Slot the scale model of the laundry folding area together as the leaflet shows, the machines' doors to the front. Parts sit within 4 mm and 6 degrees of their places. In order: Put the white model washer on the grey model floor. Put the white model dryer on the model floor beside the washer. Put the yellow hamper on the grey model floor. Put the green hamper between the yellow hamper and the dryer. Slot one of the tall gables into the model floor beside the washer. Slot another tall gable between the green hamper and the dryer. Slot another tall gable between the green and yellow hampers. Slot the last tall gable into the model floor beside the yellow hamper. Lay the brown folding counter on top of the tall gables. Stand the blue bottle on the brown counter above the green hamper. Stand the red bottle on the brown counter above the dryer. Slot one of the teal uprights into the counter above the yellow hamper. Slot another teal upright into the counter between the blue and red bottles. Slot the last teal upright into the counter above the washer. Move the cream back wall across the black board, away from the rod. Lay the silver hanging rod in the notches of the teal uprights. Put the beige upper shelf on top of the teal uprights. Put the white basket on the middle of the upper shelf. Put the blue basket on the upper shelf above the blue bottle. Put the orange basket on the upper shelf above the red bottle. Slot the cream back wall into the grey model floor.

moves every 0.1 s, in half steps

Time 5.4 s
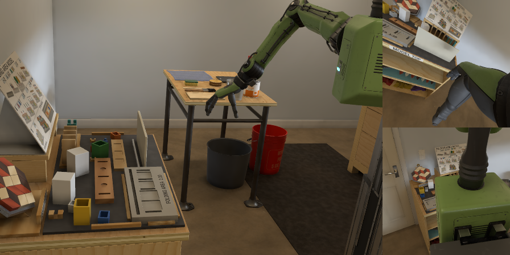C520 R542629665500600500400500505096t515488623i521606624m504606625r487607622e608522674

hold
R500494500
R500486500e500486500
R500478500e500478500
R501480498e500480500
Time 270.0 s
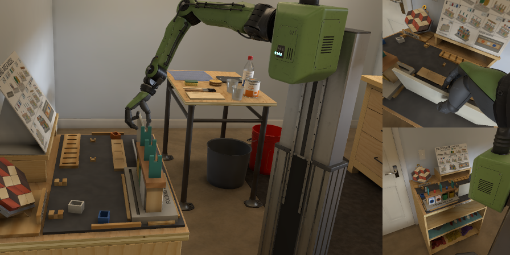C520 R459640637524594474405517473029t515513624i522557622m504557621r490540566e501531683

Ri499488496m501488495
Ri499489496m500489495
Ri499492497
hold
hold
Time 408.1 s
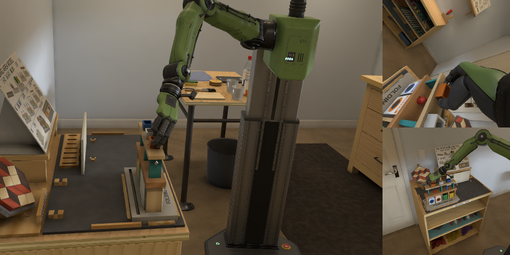C520 R484613538460590485523494403037t516521624i521572626m504573625r490540567e508521621

R497502495511500493500
hold
R500500500
R502500501500500500500
hold
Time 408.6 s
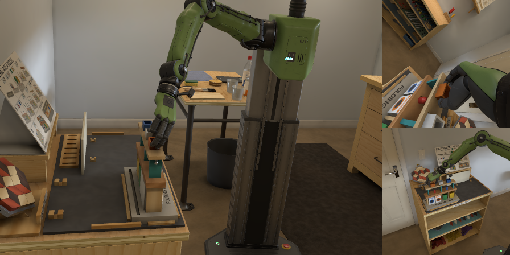C520 R483613538463592489524498403037t515521624i521572626m504573625r490540567e509522620

Rt499500500i500500499m500500501
Rt499500500i500500499m500500501
R500500500t500499500i500501500m500501500
Rt501498500i500502501m500502499
Rt501497500i500503500m500503499
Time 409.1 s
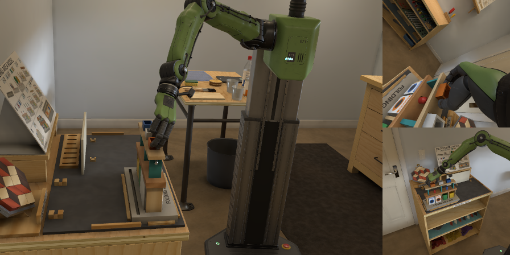C520 R483613537463592489524498403041t515519624i521575626m504574625r490540567e509522620

Rt500496500i500505500m500504500
Ri501505500m501503500
Ri502503500
Rm502501500
Ri501499499
Ri501499500
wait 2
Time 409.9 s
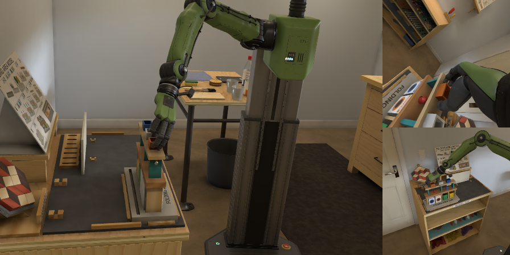C520 R483613537463592489524498403048t515515624i524579626m506578625r490540567e509522620

R500490500498500499500
R500480500498498499500
R499480502498498499500
R499486502498498499500
R500492500
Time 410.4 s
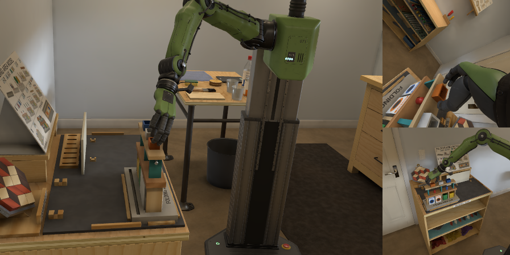C520 R483610538464592487525496403048t515515624i524578626m506578625r490540567e508521621

hold
hold
hold
R482476509491502498500t500497500i500503500m500503501
R462456518484504497500
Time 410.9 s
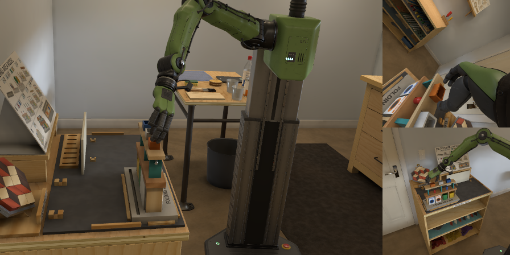C520 R481607538464592484524493403051t515514624i524580626m506580625r490540567e507520623

R436452535474510500500m500502500
R420466546469516503500
R414474549468522505500
R417476546469524506500
R424478544471526507500
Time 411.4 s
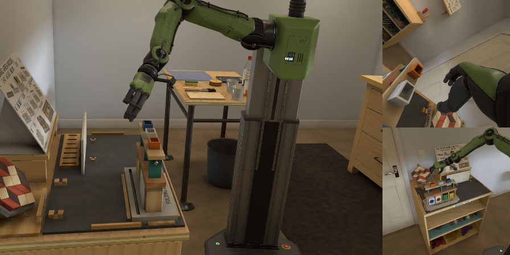C520 R462599548459585468511470405053t515512624i524581626m506581625r490540567e490524646

R428478542471528507500
R431480542474530507500
R433480539474530507500
R436480535477532507500
R440480534479534507500
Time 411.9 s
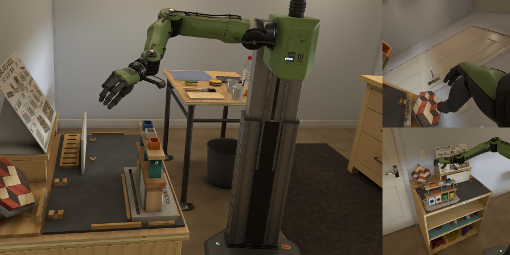C520 R442593558443573463487447416053t515512624i524581626m506581625r490540567e481542664

R442480530482536506500
R445482527483536505500
R446482526486538502500
R447480521488540498500
R448476520493540497500
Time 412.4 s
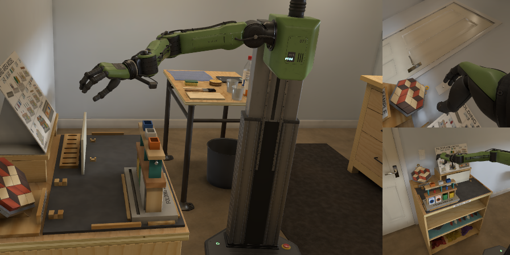C520 R428589565432569475461438432054t515512624i524581626m506581625r490540567e482563668

R451474520496540492500
R452468525498538490500
R455468531498538486500
R457468535501536483500
R460472537503534480500
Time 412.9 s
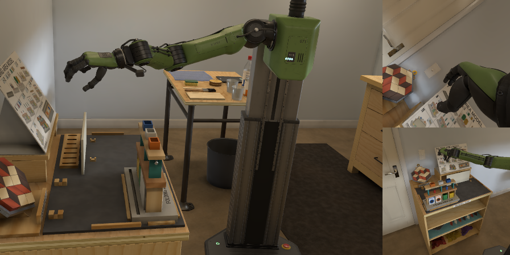C520 R416582572437578497434445449054t515512624i524581626m506581625r490540567e487574656

R463470540505532478500
R466470542503530474500
R470470547503526471500
R472468554504524470500
R475468560504520467500
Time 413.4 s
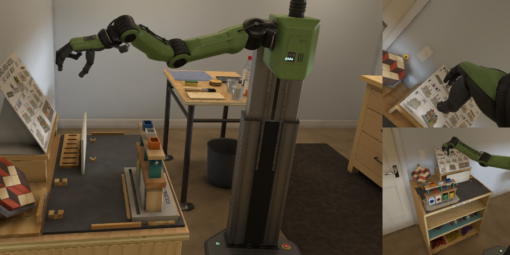C520 R409575585460591512412466466054t515512624i524581626m506581625r490540567e490567644

R479470565500518464500
R483472569498516465500
R485472576496514463500
R489474581493510464500
R492478586490508461500
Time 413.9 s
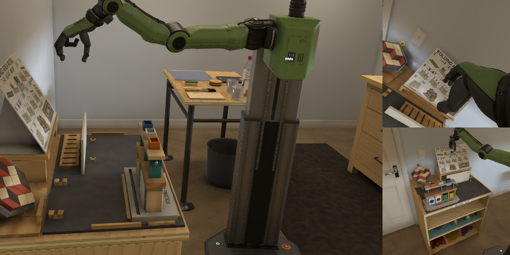C520 R406570601490599513403493477054t515512624i524581626m506581625r490540567e488552642

R495486589487506462500
R501496585488504464500
R502510561492502475500
R502518532497500485500
R502514510499500492500
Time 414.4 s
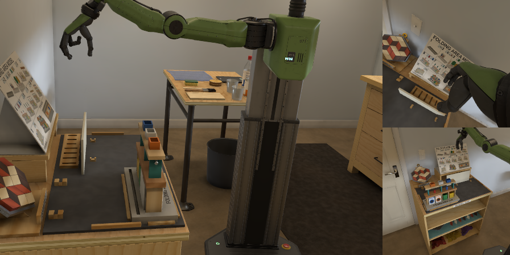C520 R407570619517598504404518479054t515512624i524581626m506581625r490540567e485542650

R502506501500500497500
hold
hold
hold
hold
R500498500
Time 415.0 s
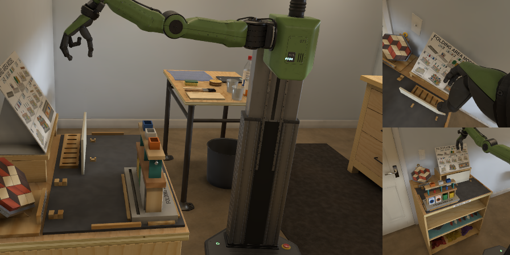C520 R407571619518598504404518479054t515512624i524581626m506581625r490540567e485541650

hold
R502498501
hold
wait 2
R501504498
R500514500e500514500
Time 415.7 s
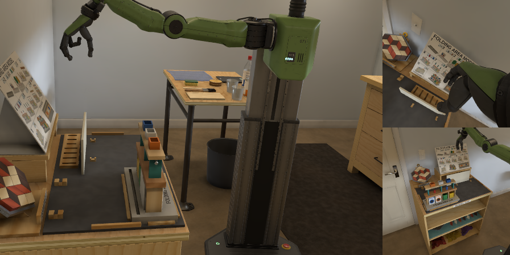C520 R407571619518598504404518479054t515512624i524581626m506581625r490540567e485541650

R500524500e500528500
R502534501e500540500
R500542500e500544500
R500552500e500546500
R503556500e500546500
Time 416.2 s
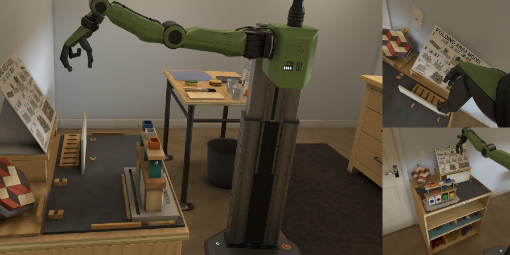C520 R406582619518598504404519479054t515512624i524581626m506581625r490540567e485551650

R503554500e500548500
R503550500e500548500
R502546501e500548500
R502546501e500546500
R502546501e500546500
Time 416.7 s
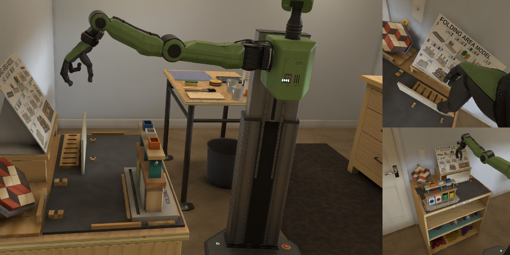C520 R407595619518598504404519479054t515512624i524581626m506581625r490540567e485563650

R502550501e500546500
R503550500e500548500
R503548500e500548500
R503546500e500548500
R502548501e500548500
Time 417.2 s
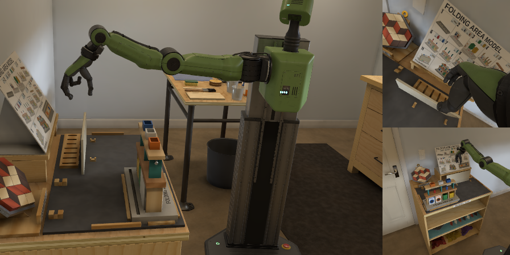C520 R407608618518598504404519479054t515512624i524581626m506581625r490540567e485576650

R502546501e500546500
R502548501e500546500
R502546501e500548500
R502548501e500548500
R503548500e500546500
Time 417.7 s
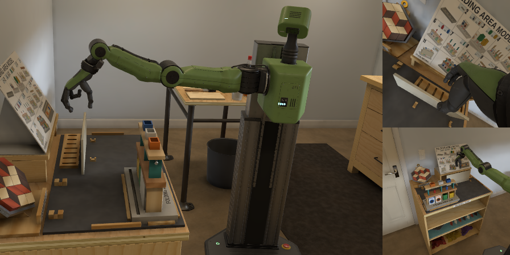C520 R406619619518598504404519479054t515512624i524581626m506581625r490540567e485588650

R503548500e500548500
R503542500e500548500
R502534501e500546500
R502524501e500532500
R502512501e500516500
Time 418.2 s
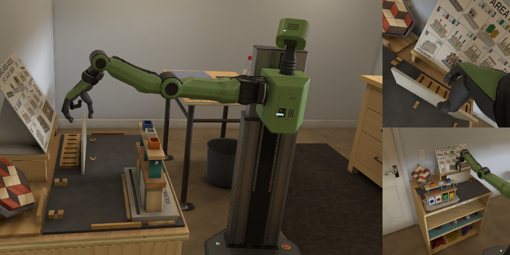C520 R407629619518598504404518479054t515512624i524581626m506581625r490540567e485600650

hold
hold
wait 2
R500506500
R500518500e500518500
R501534498e500536500
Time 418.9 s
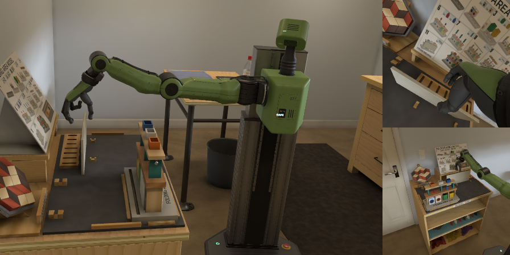C520 R407630619518598504404518479054t515512624i524581626m506581625r490540567e485601650

R501546498e500548500
R500546500e500548500
R502538501e500540500
R502520501e500524500
hold
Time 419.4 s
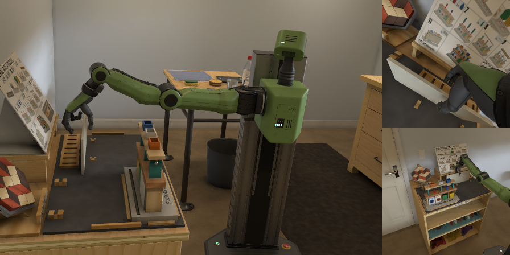C520 R407640619518598504404518479054t515512624i524581626m506581625r490540567e485611650

R500500500
hold
hold
Ri497498500m498497500
Ri498489500m497491501
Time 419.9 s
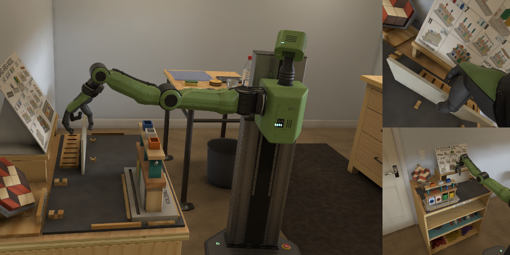C520 R407640619518598504404518479052t515512624i522580626m505579625r490540567e485611650

Ri499487499m498486498
Ri500485498m499486497
Ri500485497m500486496
Ri499487497m501487496
Ri499488496m501488496
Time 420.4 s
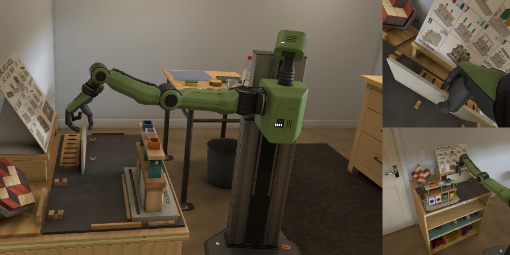C520 R407640619518598504404518479029t515512624i521556622m504557621r490540567e485611650

Ri499488496m501488496
Ri499489496m500490496
hold
Rm500497499
hold
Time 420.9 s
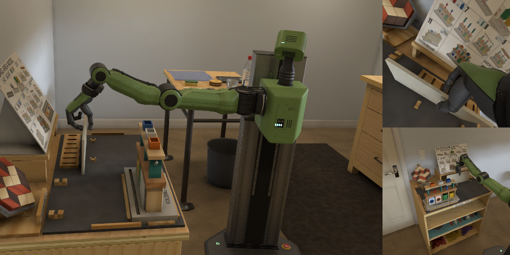C520 R407640619518598504404518479017t515512624i520544618m504545616r490540567e485611650

Rt502515500
Rt502518500
hold
Rt501509500i500499500
Rt501513499i500497500m501499499
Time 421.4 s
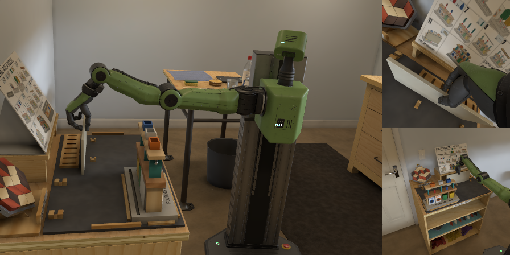C520 R407640619518598504404518479005t517526625i520545619m504545617r490540567e485611650

Rt501517497i500496498m501498498
Rt501518496i499494497m500497497
Ri499492495m500496496
Rt500518496i499490494m500494496
Rt500518495i500489492m501493495
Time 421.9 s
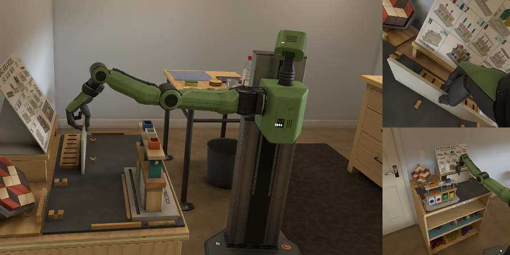C520 R407640619518598504404518479003t516527626i520545619m505546616r490540567e485611650

hold
hold
hold
hold
R500492500e500492500
R500478500e500480500
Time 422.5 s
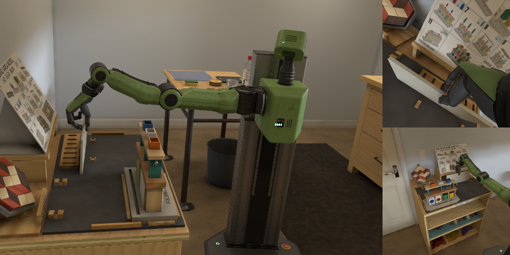C520 R407640619518598504404519479003t516526626i521543617m504545616r490540567e485611650

R500462500e500464500
R502448501e500456500
R502436501e500452500
R500440500e500452500
R498446499e500454500
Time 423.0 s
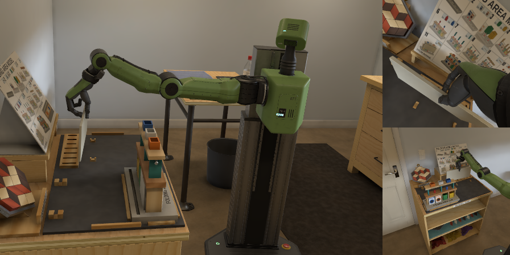C520 R407626619517598503404518479003t516526626i521544617m504545616r490540567e485600650

R498450499e500454500
R501450498e500454500
R501450498e500454500
R500450500e500454500
R500452500e500454500
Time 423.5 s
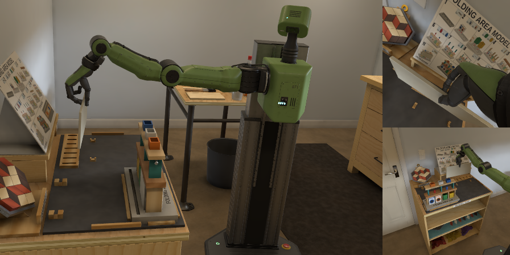C520 R407614618517598503404518479003t516526626i521544617m504545616r490540567e485588650

R500460500e500454500
R500472500e500466500
hold
hold
hold
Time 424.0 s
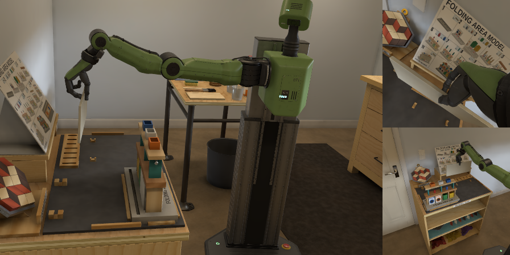C520 R406610618518598504404518479003t516526626i521544617m504545616r490540567e485580650

hold
hold
R516500474501500498500
R530506447
R544510420501498496500
R553512412502498494500
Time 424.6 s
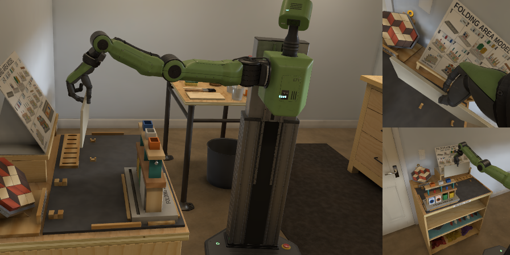C520 R411611609519598504404520479003t517526626i521544617m504545615r490540567e487582645

R558512408
R561514411501498496500
R561514411
R565514413500498497500
R565514416500498497500
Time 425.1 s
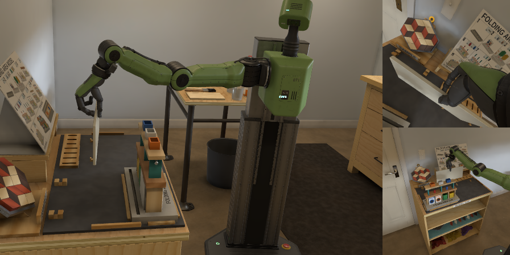C520 R425615588522597506405523478003t517526626i521544617m504545615r490540567e494586633

R566514417498496499500
R568516419
R570516420496498499500
R573518422496498499500
R574518424496496499500
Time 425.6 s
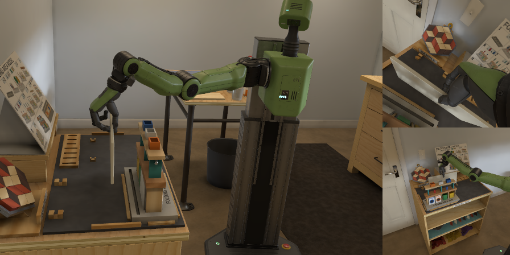C520 R444620565523597504406523475003t517526626i521544617m504545615r490540567e502592622

R574522426496496499500
R569524433494498498500
R550526453
R526524477500500500500
R508514493
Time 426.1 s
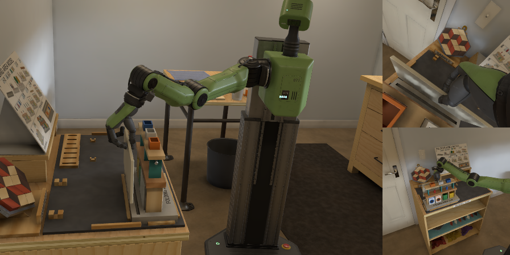C520 R459627551523597502407523473003t517526626i521544617m504544615r490540567e509598616

hold
hold
hold
hold
R502500501
R502508501e500510500
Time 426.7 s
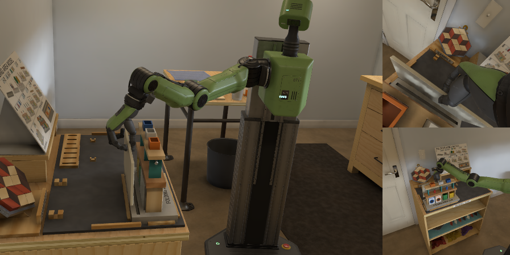C520 R459628551523597502407523473003t517526626i521544617m504544615r490540567e509598616

R502520501e500522500
R502526501e500530500
R500520500e500524500
hold
hold
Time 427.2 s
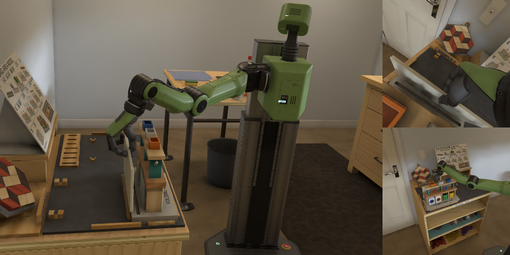C520 R459633551523597502407523473003t517526626i521544617m504544615r490540567e510603616

hold
hold
hold
R512498504504500498500
R522498505505498497500
R523496503505498497500
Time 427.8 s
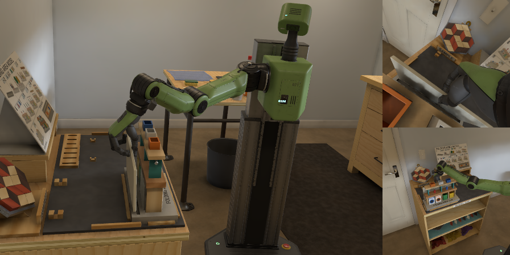C520 R461632551524597505407525473003t517526626i521544617m504544615r490540567e510604615

R517498504
R509498505503500500500
R503498503
hold
hold
R502496501
